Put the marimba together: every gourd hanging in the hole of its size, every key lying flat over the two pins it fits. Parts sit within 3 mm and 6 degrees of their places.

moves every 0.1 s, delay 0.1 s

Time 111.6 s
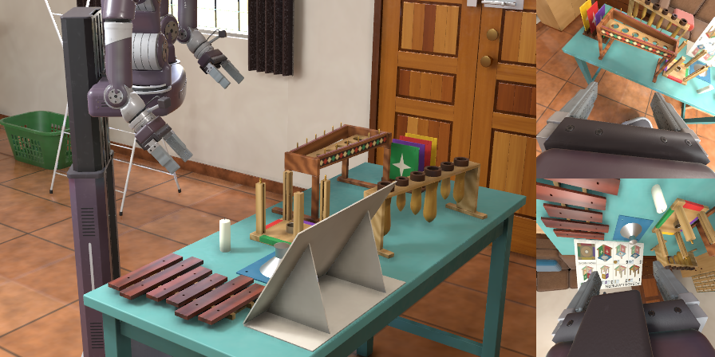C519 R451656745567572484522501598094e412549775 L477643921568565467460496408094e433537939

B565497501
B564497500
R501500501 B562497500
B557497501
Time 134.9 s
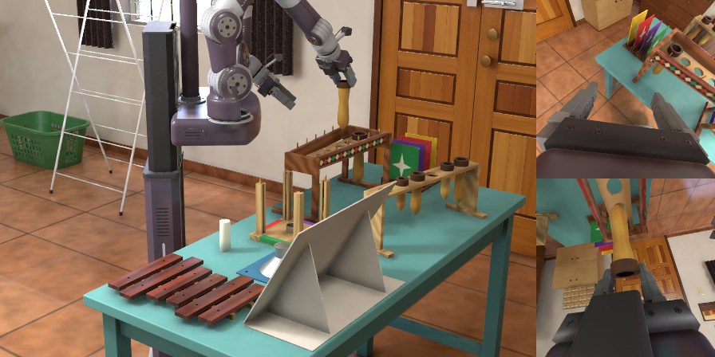C519 R562632879541574554420500561046e490546825 L523665941576565493495495400094e478559942

R505504507
R511510514500499500500
R515516520500499501500
R516519521
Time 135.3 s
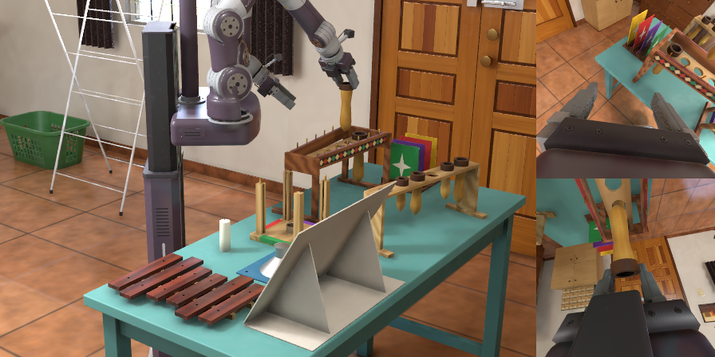C519 R565635883540574554420500560046e493547827 L523665940576565493495495400094e478559942

R511523516500500500500
R505525508
R501527502
R499529500
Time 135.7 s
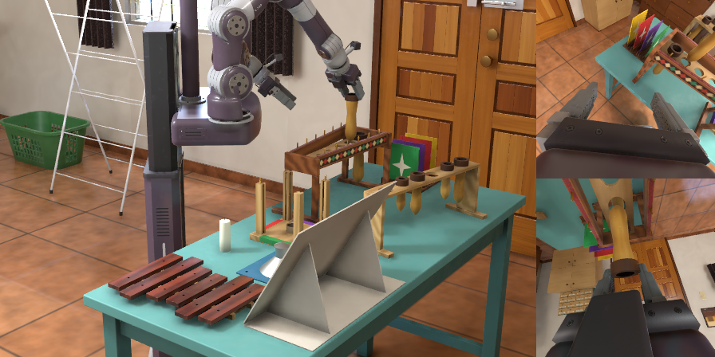C519 R569646890539575553420499560046e502554833 L523665941576565493495495400094e478559942

R499533499
R499537499
R498543499
R498547498
